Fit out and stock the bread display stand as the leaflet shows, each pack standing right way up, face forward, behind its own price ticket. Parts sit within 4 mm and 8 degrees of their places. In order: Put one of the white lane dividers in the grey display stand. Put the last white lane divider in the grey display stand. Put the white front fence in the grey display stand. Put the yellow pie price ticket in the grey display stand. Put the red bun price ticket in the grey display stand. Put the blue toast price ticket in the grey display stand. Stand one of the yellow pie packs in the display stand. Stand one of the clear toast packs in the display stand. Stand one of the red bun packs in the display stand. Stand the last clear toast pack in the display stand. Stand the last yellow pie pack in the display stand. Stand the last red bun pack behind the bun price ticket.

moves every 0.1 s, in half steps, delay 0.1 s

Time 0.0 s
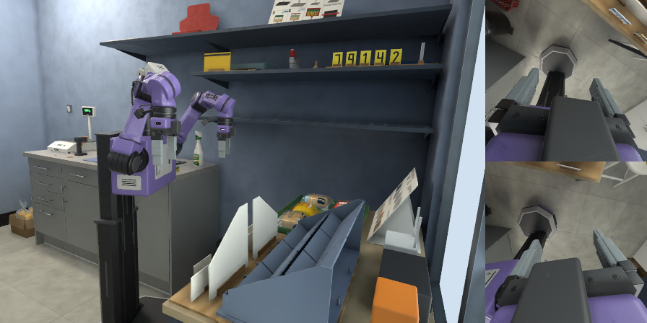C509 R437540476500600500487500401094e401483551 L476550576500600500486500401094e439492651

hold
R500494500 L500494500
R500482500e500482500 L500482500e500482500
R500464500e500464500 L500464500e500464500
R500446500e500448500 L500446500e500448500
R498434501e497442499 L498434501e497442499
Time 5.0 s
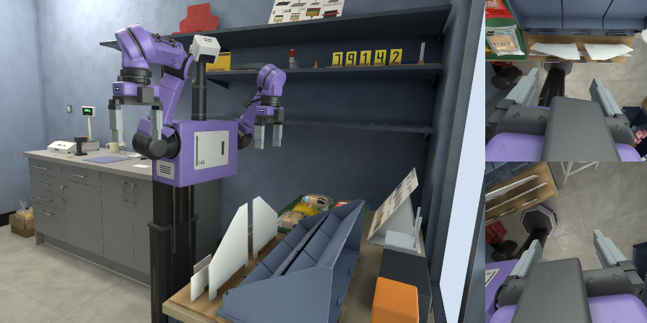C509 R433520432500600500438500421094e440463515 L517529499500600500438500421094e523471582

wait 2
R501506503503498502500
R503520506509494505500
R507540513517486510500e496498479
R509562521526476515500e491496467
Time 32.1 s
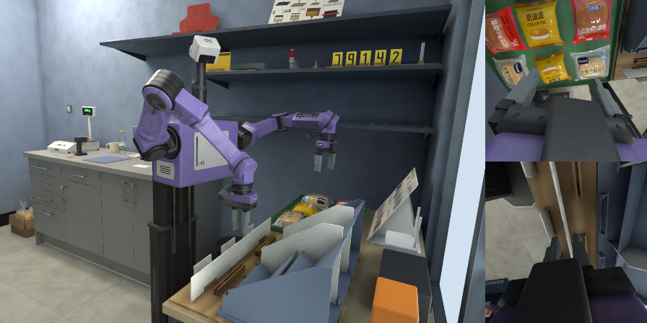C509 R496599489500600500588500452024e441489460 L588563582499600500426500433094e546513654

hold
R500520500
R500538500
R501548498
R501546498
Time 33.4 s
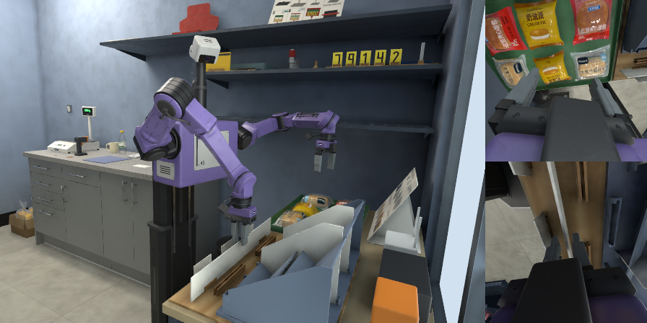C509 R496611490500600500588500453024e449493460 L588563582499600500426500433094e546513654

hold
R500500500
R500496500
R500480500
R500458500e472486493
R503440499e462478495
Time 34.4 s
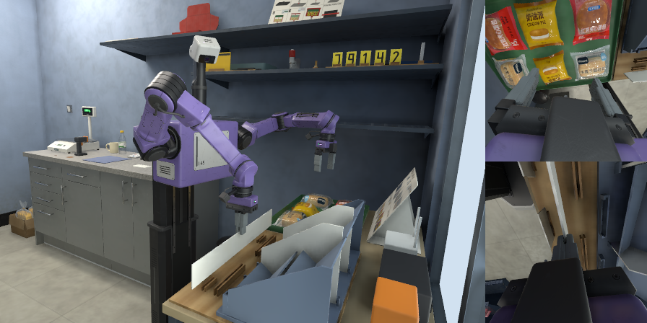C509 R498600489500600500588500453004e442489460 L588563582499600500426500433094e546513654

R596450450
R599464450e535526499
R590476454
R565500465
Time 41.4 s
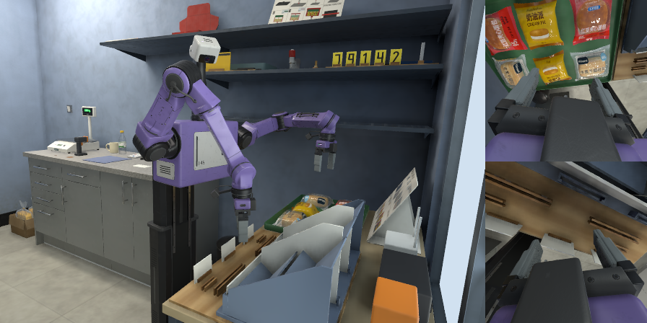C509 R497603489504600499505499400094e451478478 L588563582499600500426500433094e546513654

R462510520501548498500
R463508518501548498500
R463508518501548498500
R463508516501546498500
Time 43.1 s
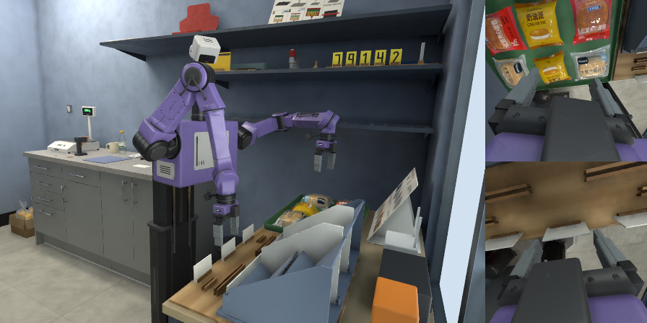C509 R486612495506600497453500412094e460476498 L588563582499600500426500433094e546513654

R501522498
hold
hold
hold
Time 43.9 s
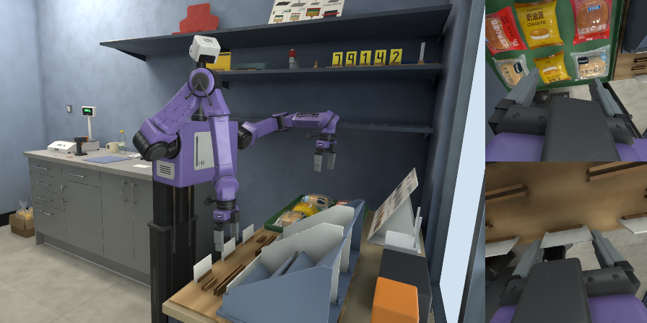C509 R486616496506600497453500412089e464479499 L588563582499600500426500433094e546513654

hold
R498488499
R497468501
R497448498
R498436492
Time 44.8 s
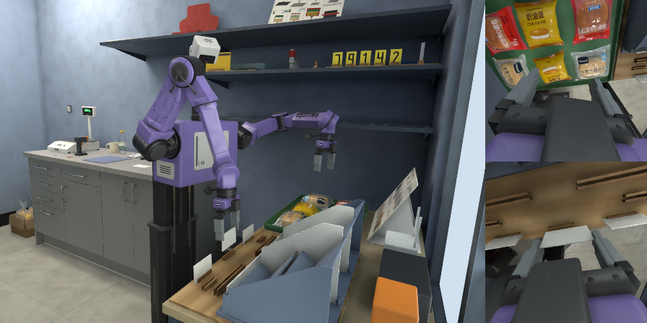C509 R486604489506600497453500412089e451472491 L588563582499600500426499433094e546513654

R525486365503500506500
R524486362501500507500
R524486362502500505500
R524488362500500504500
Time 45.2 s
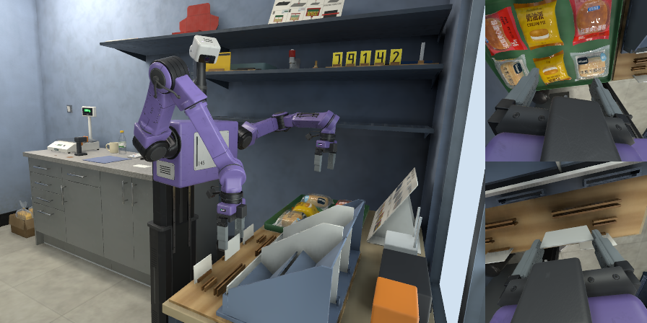C509 R490601468502600499453500412089e442476473 L588563582499600500426500433094e546513654

R525492365
R523496371501500503500e483550445
R520508394e494548453
R514526430e507542467
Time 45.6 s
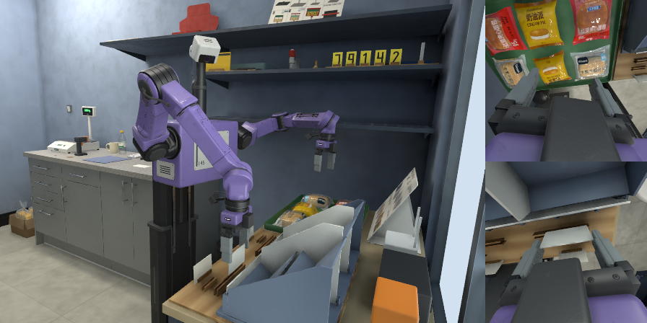C509 R494600446500600500453501412089e437484462 L588563582499600500426500433094e546513654

R506532464e515530481
R502524488e511516492
Re505506498
hold
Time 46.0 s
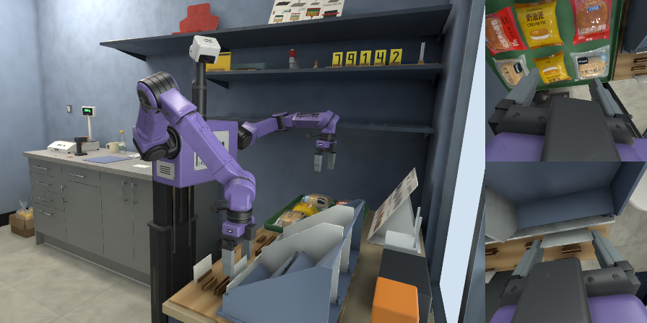C509 R495604440500600500453500412089e438490457 L588563582499600500426500433094e546513654

hold
R500500500
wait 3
R499504502
R499508502499502502500
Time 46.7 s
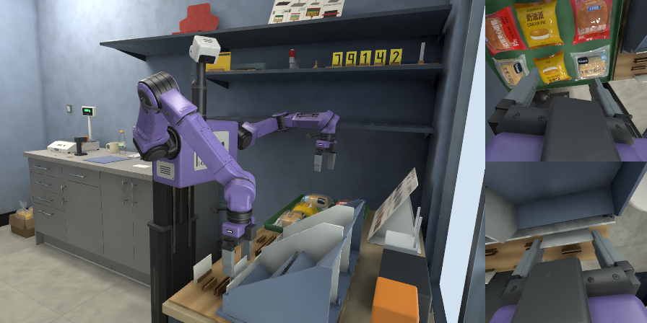C509 R495604440500600500453500412089e439490457 L588563582499600500426500433094e546513654

R499512502
R500512500
R500514500
R500514500
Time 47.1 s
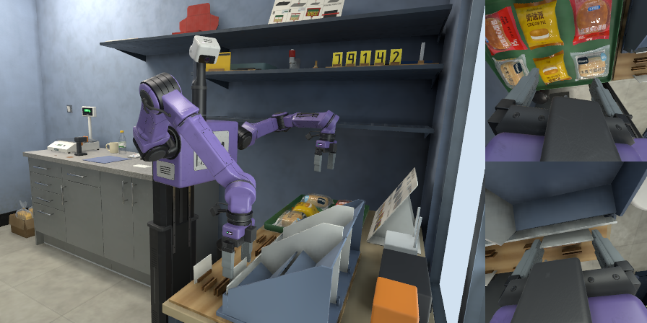C509 R495606440499600500453500412089e440490458 L588563582499600500426500433094e546513654

R500514500
R500512500
R500512500
R500512500
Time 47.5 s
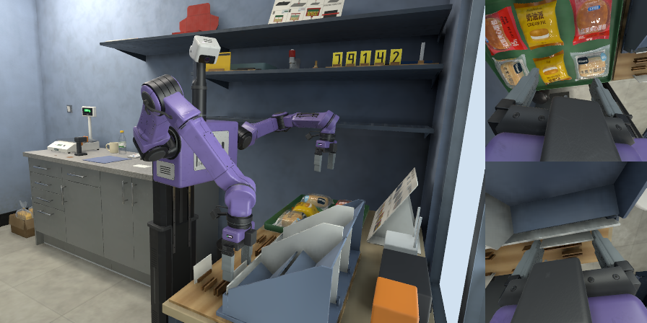C509 R495608440499600500452500412089e441492457 L588563582499600500426500433094e546513654

R500514500
R500514500
R500514500
R500514500
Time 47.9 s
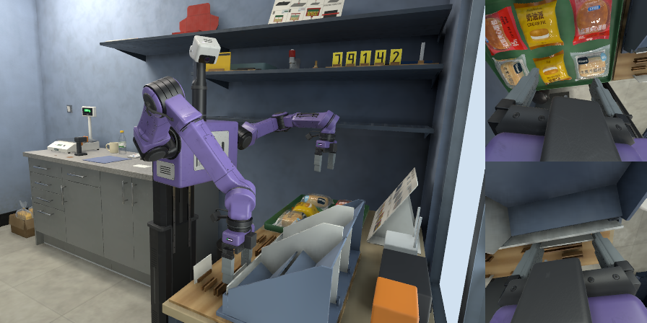C509 R495610440499600500452500412089e442493457 L588563582499600500426500433094e546513654

R500512500
R500512500
R499512502
R499514502
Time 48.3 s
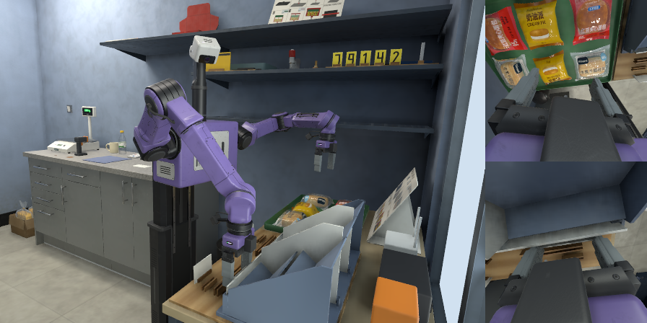C509 R495612440499600500452500412089e443494457 L588563582499600500426500433094e546513654

R500500500
hold
hold
hold
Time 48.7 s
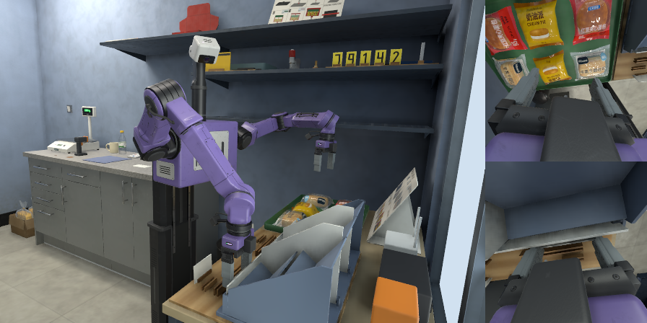C509 R495613440500600500452500412089e443494456 L588563582499600500426500433094e546513654

hold
hold
R497500501500500500510
hold
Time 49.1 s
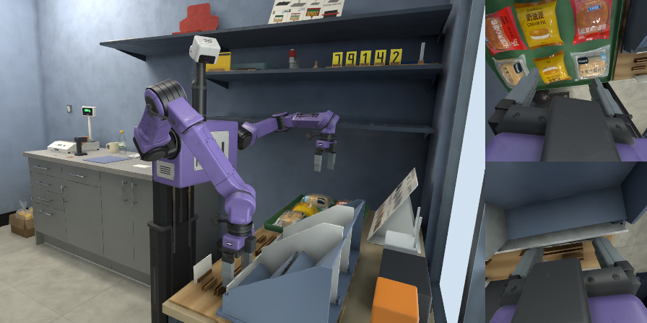C509 R496613440500600500452500412089e444494457 L588563582499600500426500433094e546513654

hold
hold
R500496500
R500476500
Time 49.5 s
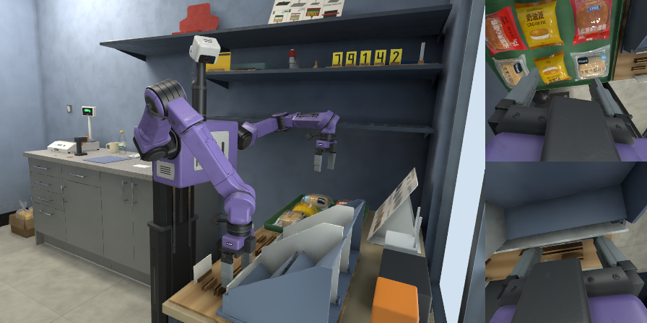C509 R495613440499600500453500412094e443494457 L588563582499600500426500433094e546513654

R499452502
R481440514499500497500
R458446534
R430468557497498496500
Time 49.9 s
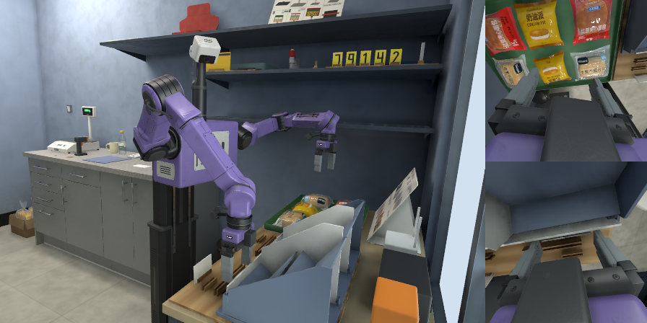C509 R495607440500600500452500412094e441490458 L589563582499600500426500433094e546513654

R407492572497498496500e453442536
R394508583497498494500e462446540
R392516584
R405514576498500495500
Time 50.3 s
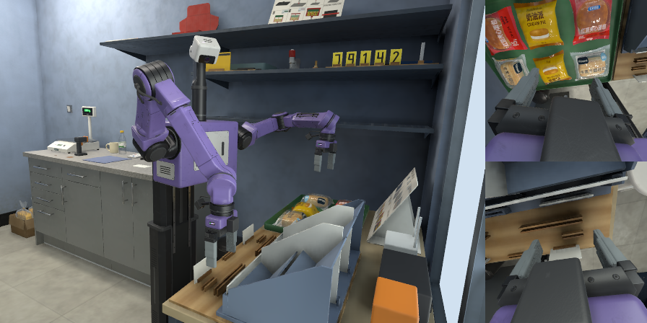C509 R482604451503600498453499412094e433481464 L588563582499600500426500433094e546513654

R425512561
R451508539
R475504520
R490502506500500500500
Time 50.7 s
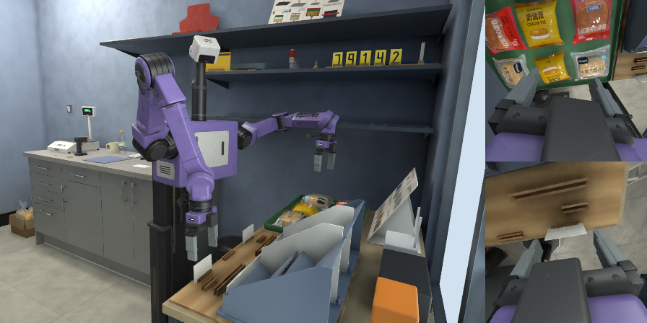C509 R469606462505600497453500411094e433474471 L588563582499600500426500433094e546513654

hold
hold
hold
R502516501
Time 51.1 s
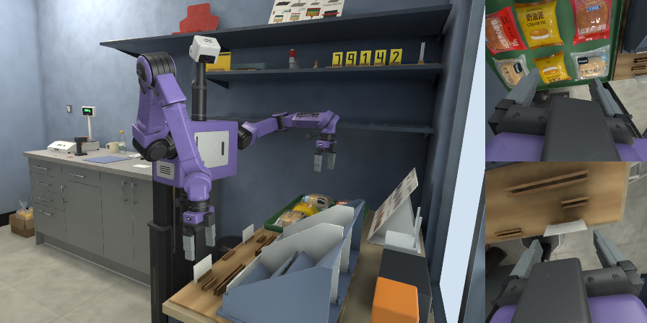C509 R467606462506600497453500412094e433474472 L588563582499600500426500433094e546513654

R503532502499500497500
R504540500
R504540500
R503536499
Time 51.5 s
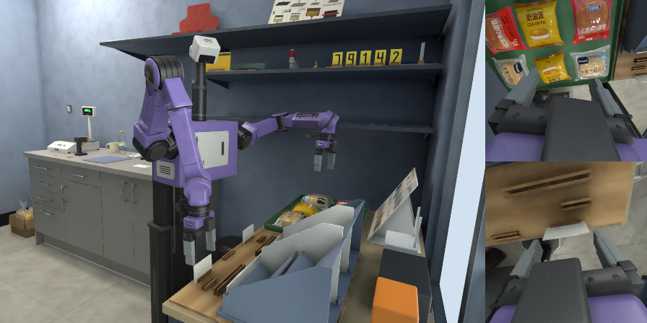C509 R468611462506600496453500412094e439476472 L588563582499600500426500433094e546513654

R503532499
R500522500
R500512500
hold
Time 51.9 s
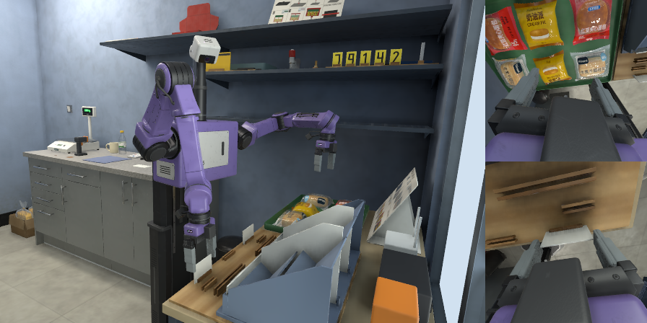C509 R468616462507600496453500412094e446479472 L588563582499600500426500433094e546513654

hold
hold
R500500500500500500486
hold
hold
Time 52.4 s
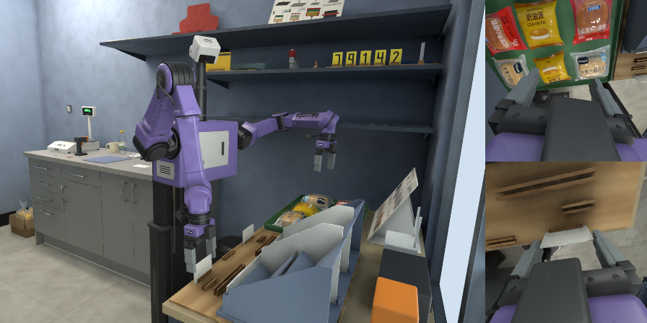C509 R468616462507600496453500411089e447480472 L588563582499600500426500433094e546513654

hold
R500488500
R497468501
R498450503
R501438510
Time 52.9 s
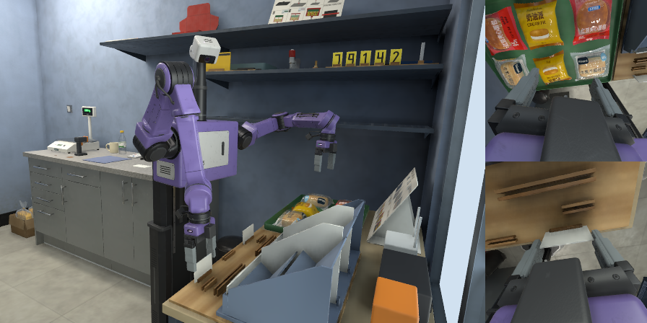C509 R468614462507600496453500411089e444478472 L589563582499600500426500433094e546513654

R520442525
R547456547501500503500e482480520
R573472566503500504500e522492526
R592482581503500504500e549502532
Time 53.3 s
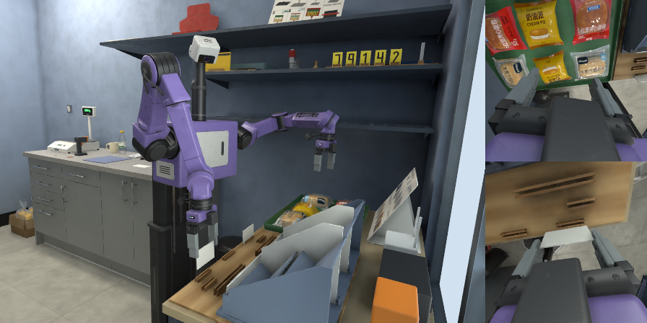C509 R471605466507600496453500412089e436473475 L588563582499600500426500433094e546513654

R599488589e562506537
R602492593503500502500
R601492595503500502500
R602494593503500502500
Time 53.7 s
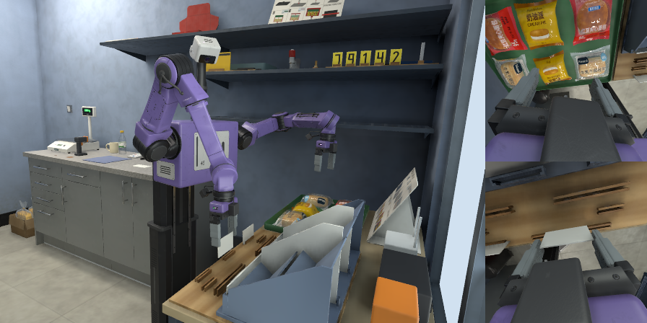C509 R486603479504600497453499412089e445473481 L589563582499600500426500433094e546513654

R602494593503500502500
R603494594
R603492594503500502500
R603492594e559534537
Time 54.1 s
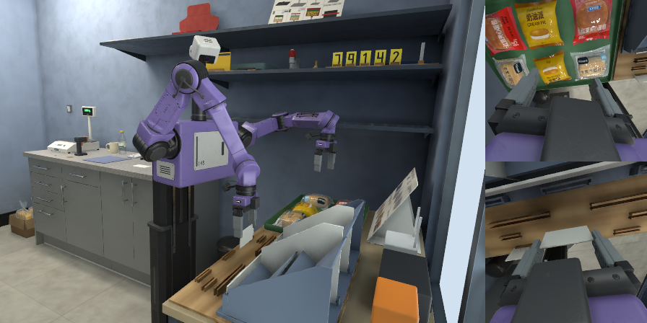C509 R503601494502600498453499412089e456477487 L588563582499600500426500433094e546513654

R603492591503498502500
R605494588
R607494580502500501500
R606498568e558562519
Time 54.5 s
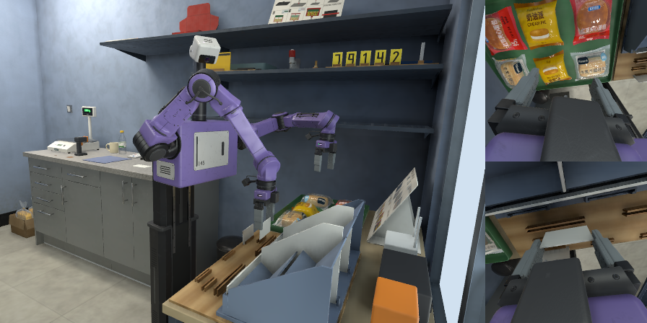C509 R520600509501600499454500411089e466483494 L588563582499600500426500433094e546513654

R589510549e550568496
R560528529e541566479
R530532512e527550481
R512524502
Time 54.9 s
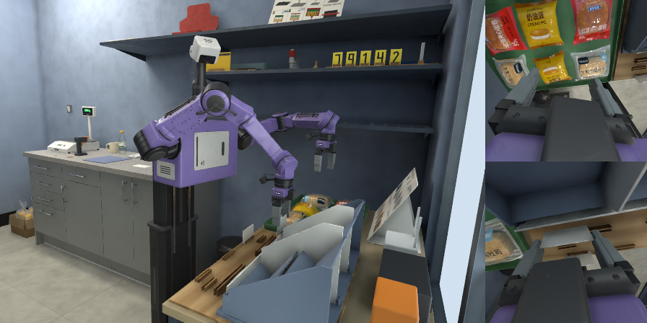C509 R535601518500600500453500412089e475493495 L589563582499600500426500433094e546513654

hold
R500504500
hold
hold
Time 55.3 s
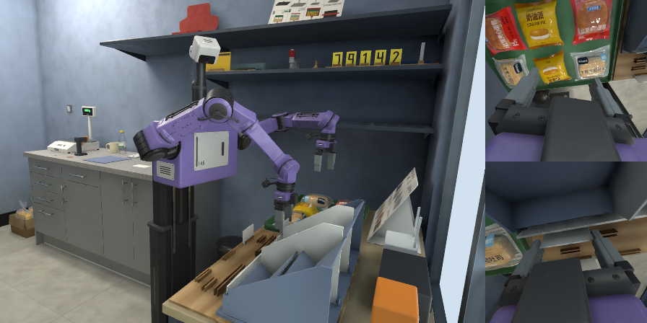C509 R537604518501600500453500412089e476496494 L588563582499600500426500433094e546513654

hold
hold
R500502500
R503504499501498503500
R503508499
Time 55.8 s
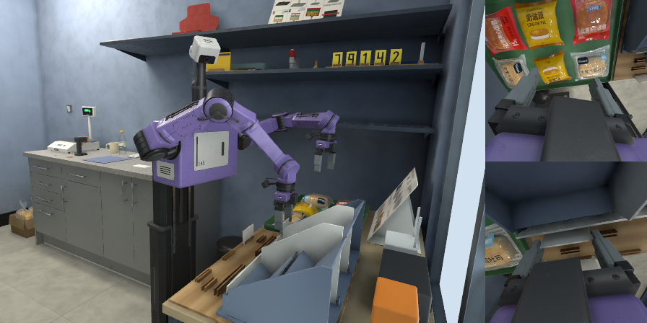C509 R537605518501600500453500412089e476496494 L588563582499600500426500433094e546513654

R503512499
R501514498
R501514498
R500512500
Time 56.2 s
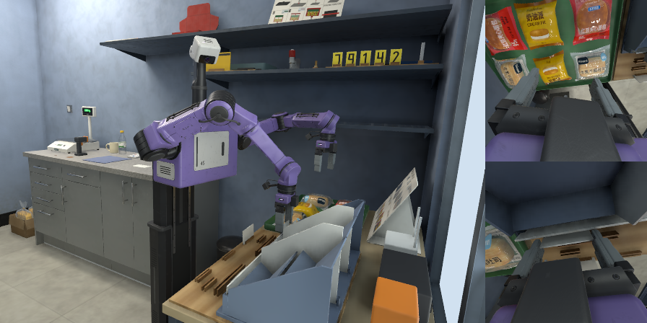C509 R537607518499600500454500411089e477498493 L588563582499600500426500433094e546513654

R500512500e505512491
R500514500e503514486
R500514500e503516483
R500514500
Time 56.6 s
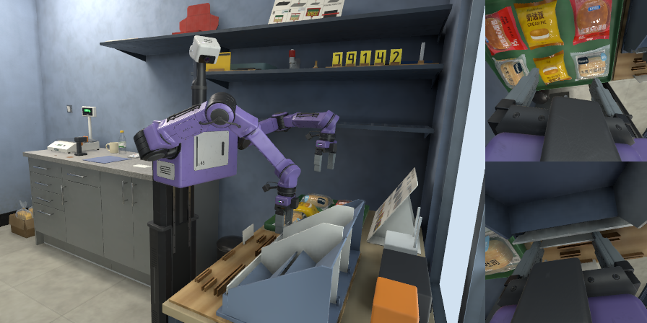C509 R537609518499600500454500411089e478500493 L588563582499600500426500433094e546513654

R500512500
R498514499
R498514499
R500514500
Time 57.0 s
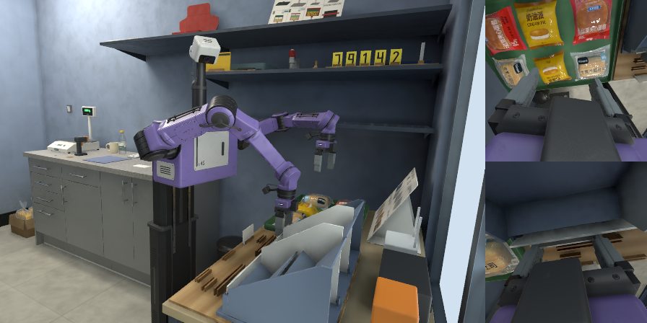C509 R537611518499600500454500411089e479502491 L588563582499600500426500433094e546513654

R500512500
R500512500
R500512500
R500500500
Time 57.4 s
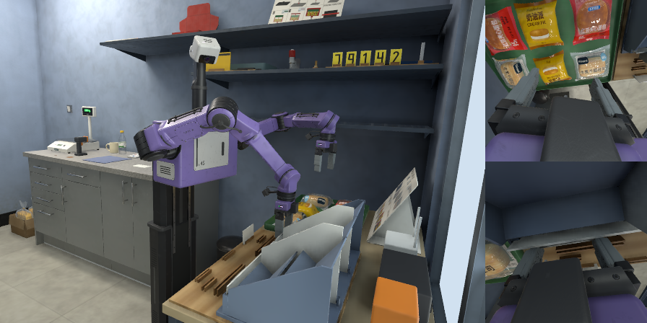C509 R537613518500600500454500411089e479503492 L588563582499600500426500433094e546513654

hold
hold
hold
hold
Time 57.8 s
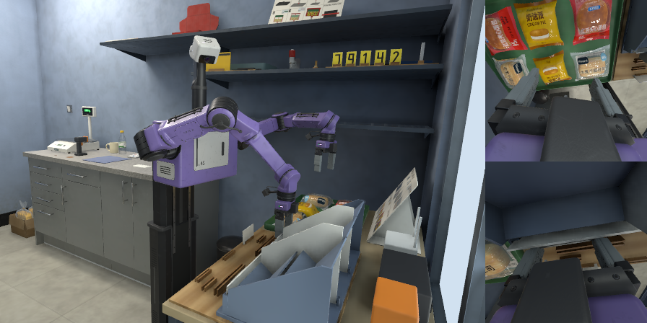C509 R537613518499600500454500411089e479503492 L588563582499600500426500433094e546513654

hold
R500500500500500500510
hold
hold
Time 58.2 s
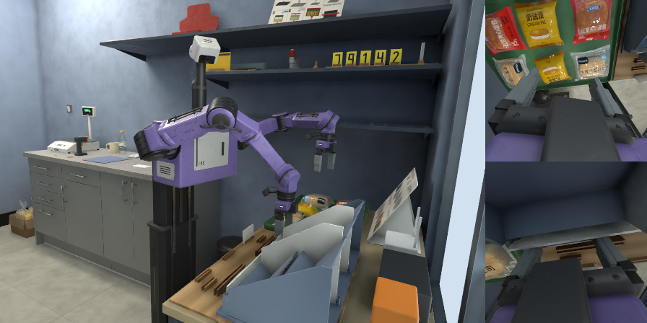C509 R537613518500600500454500411094e479503492 L588563582499600500426500433094e546513654

R498482499
R498458499
R489436487
R477428471500502500500
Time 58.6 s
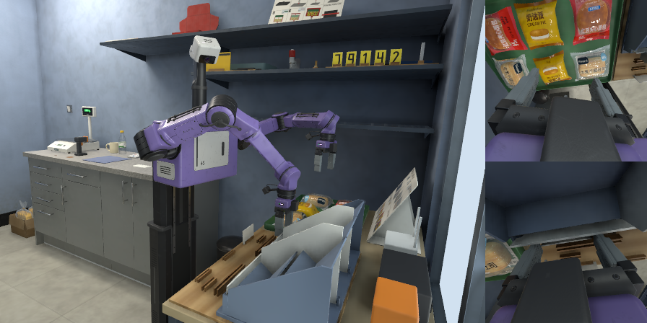C509 R537609518500600500454500411094e479502492 L588563582499600500426500433094e546513654

R455438445500504500500 L484506491500498500500e502508501
R436454421500506500500 L464516478500496500500e503514502
R424468403500506500500e429450431 L440528460498494499500e505512498
R415474393502508501500e422456427 L420538446499490497500e506502494
